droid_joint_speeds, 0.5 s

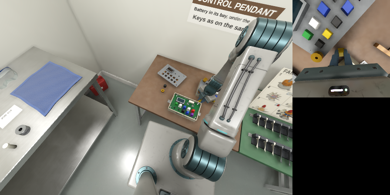R joints 4 47 -6 119 16 15 24, 481 -72 21, 0 0 -100, -75 -66 0, 15. Torso joints 572. Base. Camera -15 172 785, 45 16 -88, 33 -94 0

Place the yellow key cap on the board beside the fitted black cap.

[-0.05, -0.25, -0.03, 0.11, -0.10, 0.13, -0.08, 0.90, 0.000, 0.000, 0.000, 0.000]
